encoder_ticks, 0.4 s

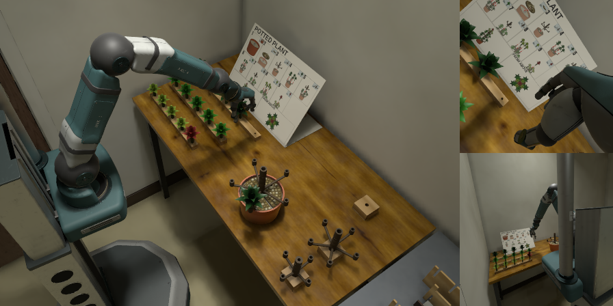R joints -7 24 110 10 -10, 621 75 948, 2 -10 -99, 97 26 -1, 42, tips 15 8 124, 15 86 126, 6 44 74. Torso joints 598. Base. Camera 104 -806 1976, 29 56 -77, 88 -47 0
1971,2323,3294,2157,1933,42,15,8,124,15,86,126,6,44,74,598,0,0,2048

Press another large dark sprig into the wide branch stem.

1885,2447,3163,2159,1946,43,15,8,124,15,86,126,6,44,73,598,0,0,2048
